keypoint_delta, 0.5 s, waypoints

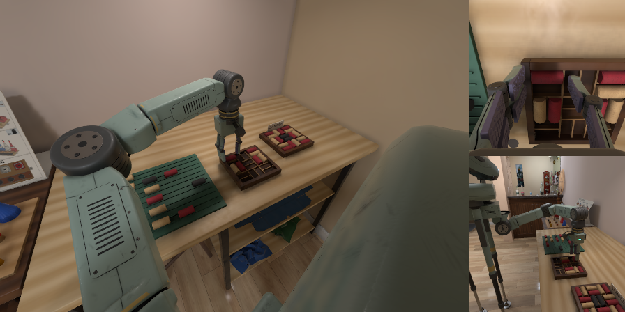R -17 421 519, 0 100 0, 87 0 49, 54. Base. Camera 474, 0 65 76, 100 0 0

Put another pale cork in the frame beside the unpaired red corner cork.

R448475443 B500500500
